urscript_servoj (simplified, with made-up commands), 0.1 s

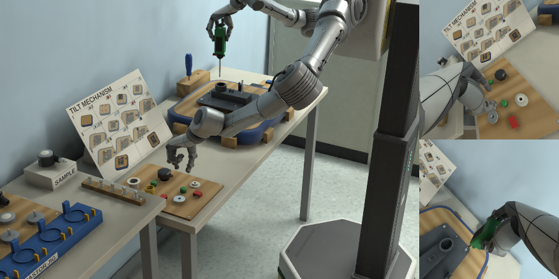R joints 42 26 -37 111 25 -92 41, 660 -85 314, 1 0 -100, 96 27 1, 35, tips 14 25 134, 27 76 135, 7 77 135, -11 47 60. L joints -12 77 -31 103 27 -21 51, 447 574 100, 0 0 -100, -100 -1 0, 15, tips 15 -29 134, 16 -72 135, 7 -47 80, -11 -43 71. Torso joints 869. Base. Camera -458 1999 1116, 43 -77 -48, -87 -49 0
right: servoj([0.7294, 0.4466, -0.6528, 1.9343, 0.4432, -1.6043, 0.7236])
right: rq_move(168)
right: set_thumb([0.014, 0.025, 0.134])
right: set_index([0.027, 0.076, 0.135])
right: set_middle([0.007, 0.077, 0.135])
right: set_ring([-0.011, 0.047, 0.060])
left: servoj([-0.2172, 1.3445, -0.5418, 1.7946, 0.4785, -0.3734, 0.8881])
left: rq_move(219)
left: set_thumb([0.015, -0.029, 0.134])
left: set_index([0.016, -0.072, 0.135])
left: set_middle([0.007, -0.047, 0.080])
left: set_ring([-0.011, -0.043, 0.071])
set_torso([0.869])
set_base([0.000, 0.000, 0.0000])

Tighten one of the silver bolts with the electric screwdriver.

right: servoj([0.7199, 0.4094, -0.6912, 2.0533, 0.4437, -1.6933, 0.7528])
right: rq_move(204)
right: set_thumb([0.021, 0.074, 0.111])
right: set_index([0.023, 0.049, 0.126])
right: set_middle([0.006, 0.053, 0.125])
left: servoj([-0.2170, 1.3428, -0.5419, 1.7933, 0.4773, -0.3733, 0.8876])
left: rq_move(218)
left: set_index([0.017, -0.072, 0.135])
left: set_middle([0.006, -0.047, 0.080])
left: set_ring([-0.011, -0.043, 0.072])
set_base([0.000, 0.000, -0.0004])
